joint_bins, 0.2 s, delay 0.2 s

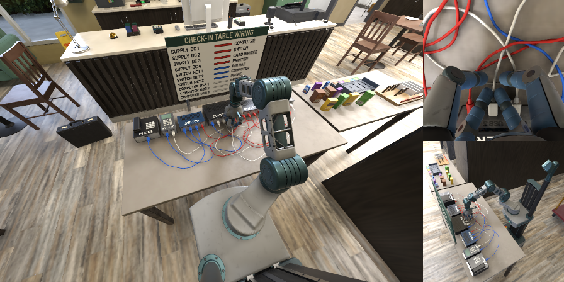R joints 64 -61 42 85 0 53 -49, 584 -176 33, 0 0 -100, 70 71 0, 21, tips 0 -25 158, 25 0 157, 0 14 159, -14 0 159. Torso joints 577. Base. Head -17 54. Camera 10 141 720, 56 -17 -81, -30 -95 0

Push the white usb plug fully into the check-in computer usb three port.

130 126 127 130 127 122 128 6 128 128 128 128 128 128 128 125 126 131 128 127 128 128 128 128 128 128
